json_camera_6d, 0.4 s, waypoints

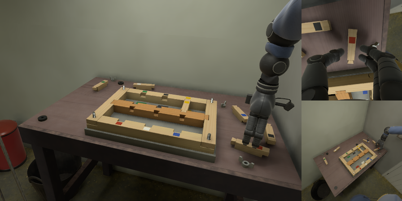R 358 128 734, -3 90 44, -50 37 -78, 43, tips 0 -33 176, 15 32 178, -15 32 178. Base. Camera 499, 3 -89 -45
{"arm": {"position": [0.358, 0.128, 0.734], "rotation": [0.866, 0.246, -0.435, -0.498, 0.370, -0.784], "gripper": 0.043, "thumb": [0.000, -0.033, 0.176], "index": [0.015, 0.032, 0.178], "middle": [-0.015, 0.032, 0.178]}, "base": [0.000, 0.000, 0.000]}

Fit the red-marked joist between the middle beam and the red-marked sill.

{"arm": {"position": [0.357, 0.147, 0.744], "rotation": [0.867, 0.245, -0.434, -0.497, 0.372, -0.784], "gripper": 0.043, "thumb": [0.000, -0.033, 0.176], "index": [0.015, 0.032, 0.178], "middle": [-0.015, 0.032, 0.178]}, "base": [0.000, 0.000, 0.000]}
